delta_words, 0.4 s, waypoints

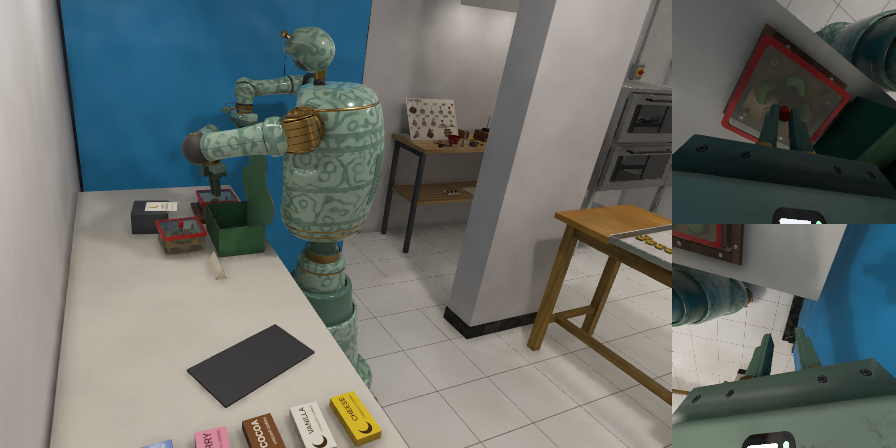R -331 496 1874, -1 100 0, -79 0 62, 31. L -382 627 1616, 10 99 9, 70 -1 -71, 15. Base. Camera 715, 4 40 91, 99 -10 0

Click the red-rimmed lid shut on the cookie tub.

R right 0 L down 5 near 1 close 5 B500500500
